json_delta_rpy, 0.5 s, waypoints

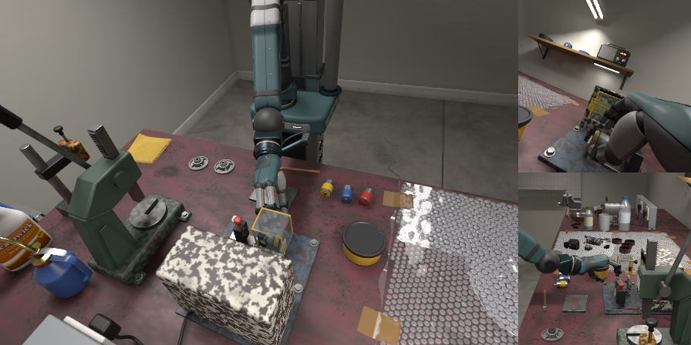R 668 245 958, 50 42 -75, 84 -3 54, 42, tips 15 19 124, 21 76 126, 4 76 125. Camera 1002 410 1452, -62 -37 -69, -40 91 -12

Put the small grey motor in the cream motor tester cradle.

{"arm": {"position": {"x": -61.1, "y": 0.3, "z": 63.1}, "rotation": {"roll": 0.0, "pitch": -0.2, "yaw": 2.0}, "thumb": {"thumb_x": 0.1, "thumb_y": -0.1, "thumb_z": 0.0}, "index": {"index_x": 0.0, "index_y": 0.5, "index_z": 0.0}, "middle": {"middle_x": 0.5, "middle_y": 0.1, "middle_z": 0.1}}}
